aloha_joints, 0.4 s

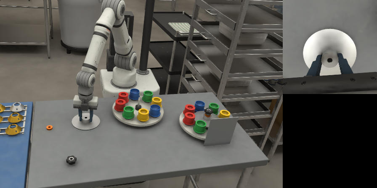R joints 33 25 117 0 39 -21, 446 -253 21, 0 0 -100, 21 98 0, 39. Torso joints 470. Base. Camera 1642 -316 912, -82 23 -52, 21 97 10
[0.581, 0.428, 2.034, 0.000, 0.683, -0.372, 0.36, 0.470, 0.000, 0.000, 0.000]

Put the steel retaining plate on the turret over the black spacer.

[0.565, 0.354, 2.035, 0.000, 0.756, -0.357, 0.27, 0.470, 0.000, 0.000, 0.000]
